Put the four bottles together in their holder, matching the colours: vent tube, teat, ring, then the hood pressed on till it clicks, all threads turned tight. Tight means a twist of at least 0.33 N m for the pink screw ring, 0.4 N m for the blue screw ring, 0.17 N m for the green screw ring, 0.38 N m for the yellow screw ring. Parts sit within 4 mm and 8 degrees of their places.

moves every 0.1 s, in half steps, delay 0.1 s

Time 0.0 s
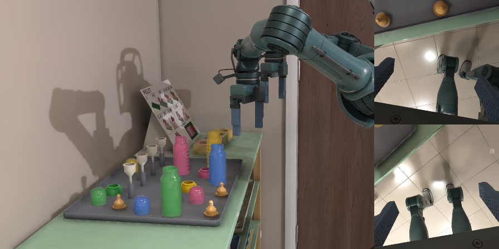C511 R572561658501600500560500580110e640517688 L538568571499600500560501580110e550501498

hold
R500494500 L500496500
R500482500e500482500 L500482500e500482500
R500466500e500464500 L500466500e500464500
R500454500e500456500 L500454500e500456500
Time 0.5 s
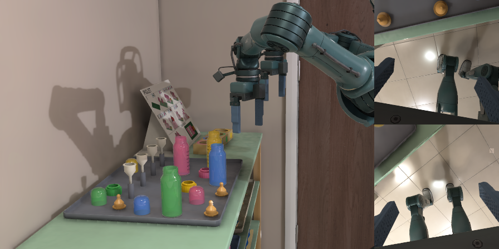C511 R572558659501600500560500580110e640516688 L538565571499600500560501580110e550500498

R500448500e499454498 L500448500e502454499
R500452500e499456498 L500450500e502456499
R500458500e500458500 L500458500e500458500
R500460500e500460500 L500462500e500460500
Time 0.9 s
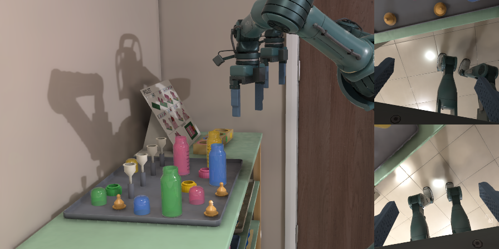C511 R572547659501600500560500580110e640506688 L538554571499600500560501580110e551490498

R500464500e500462500 L500464500e498462501
R500476500e501468502 L500476500e496466501
R500492500
hold
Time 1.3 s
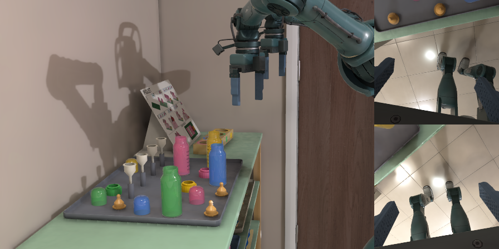C511 R572541659501600500560500580110e640497688 L538548571499600500560501580110e550482498

L500500500
hold
hold
R485516489500508500460
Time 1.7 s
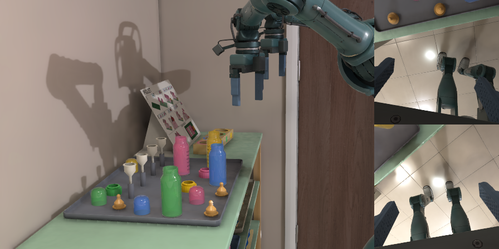C511 R572541659501600500560500580110e640497688 L538548571499600500560501580110e550481498

R469534475501516502460
R453550462501524502460
R446560454500530500462
R443564451500530500500
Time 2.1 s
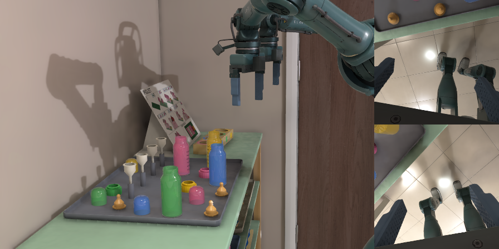C511 R565549652500600500571500571082e634500685 L538548571499600500560501580110e550481498

R441564452500530500500
R441564452501532502500
R441566452501532502500
R441566452501532502500
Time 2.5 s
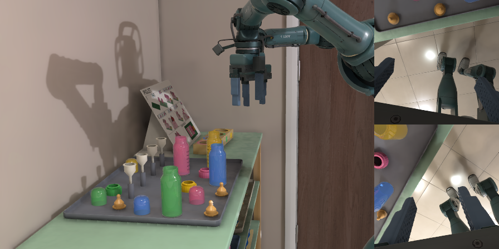C511 R552564641500600500585499552058e621506675 L538548571499600500560501580110e550481498

R443564453498532501500
R447558456498528501500
R453552460501524502500
R465538471501520502500
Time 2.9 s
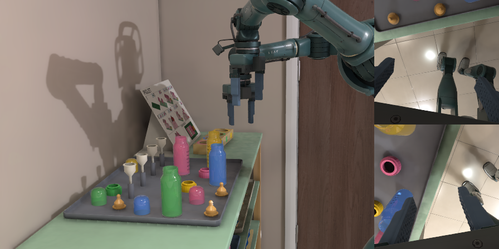C511 R540577631501600500595499532058e610514661 L538548571499600500560501580110e550481498

R476524481501514502500
R488512492
hold
hold
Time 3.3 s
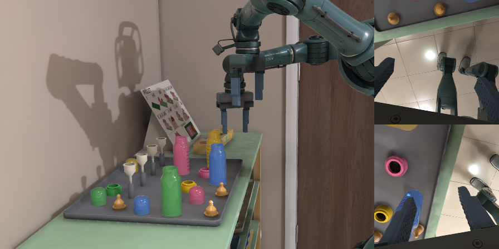C511 R536582627500600500597500523058e606518653 L538548571499600500560501580110e550481498

hold
B501500503
B505501512
B510503524
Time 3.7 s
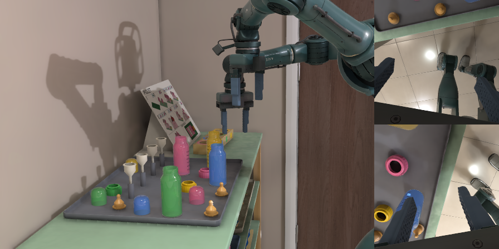C511 R535582627500600500597500524058e606518653 L538548570499600500559501580110e550481498

B516505537
B521507549
B524508558
B527509565
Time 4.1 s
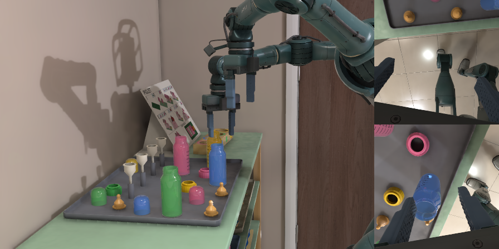C511 R522582614500600500593500536058e591518650 L531548559499600500549501587110e552481489

B529510571
B530510574
B531511575
R500500500 B531511575
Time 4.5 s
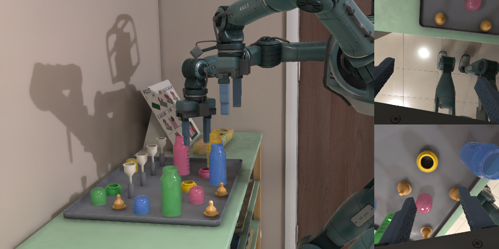C511 R502582588500600500583500556058e564518638 L524548536500600500529501596110e559481473

B528510569
B526508563
B523507556
B519506547
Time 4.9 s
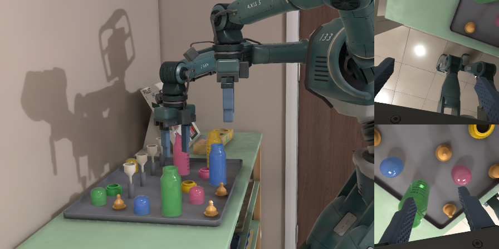C511 R489582560500600500570500572058e538518621 L521548514500600500509500600110e569481459

B515505536
B510503523
B504501510
hold
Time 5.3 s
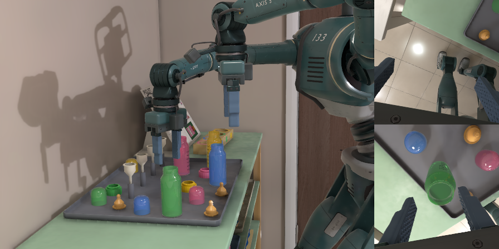C511 R485582546500600500563500578058e526518610 L521548503500600500499500600110e575481452

hold
hold
hold
R505516502
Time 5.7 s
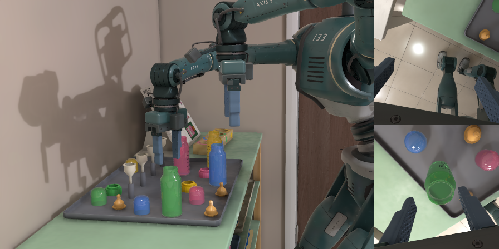C511 R485582547500600500563500578058e526518609 L522548503500600499499501600110e576481452

R510532505
R508536503
R503530501
R500518500
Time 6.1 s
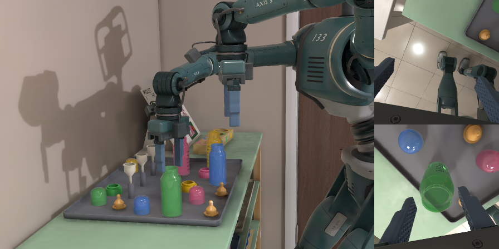C511 R487588547500600500563500578058e526521611 L522548503500600499499501600110e576481452

hold
hold
hold
R500500500500500500477
hold
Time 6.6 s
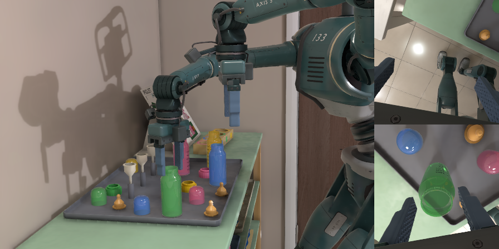C511 R487590547500600500563500578058e526522610 L522548503500600499499501600110e576481452

hold
hold
hold
hold
R501484502500500500495
